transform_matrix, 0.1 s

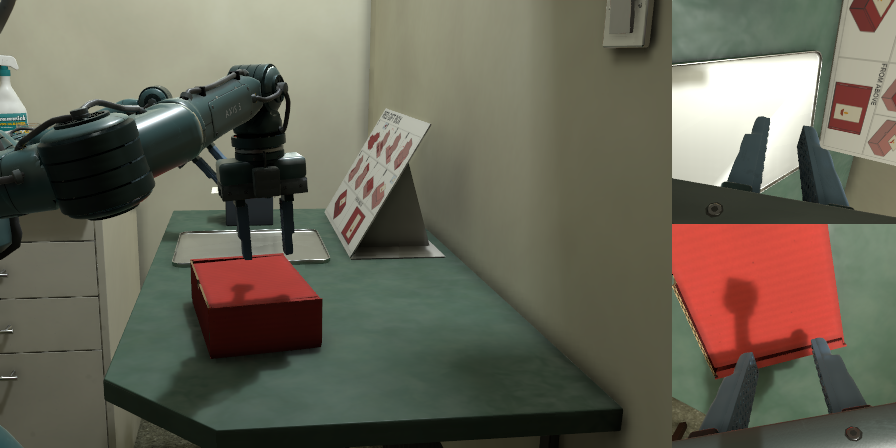R 499 -65 937, 7 2 -100, 99 15 7, 44. L 431 523 937, 66 -4 -75, 73 -17 66, 24. Base. Camera 467 -985 1185, 13 96 -23, 99 -13 1
right matrix: -0.150 0.986 0.070 0.499 0.989 0.149 0.020 -0.065 0.009 0.072 -0.997 0.937; gripper: 0.044
left matrix: 0.155 0.733 0.662 0.431 0.985 -0.167 -0.045 0.523 0.078 0.659 -0.748 0.937; gripper: 0.024
base: 0.000 0.000 0.000

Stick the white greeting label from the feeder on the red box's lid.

right matrix: -0.152 0.986 0.076 0.502 0.988 0.151 0.016 -0.066 0.004 0.078 -0.997 0.936
left matrix: 0.091 0.666 0.740 0.393 0.994 -0.106 -0.026 0.581 0.061 0.738 -0.672 0.932; gripper: 0.028
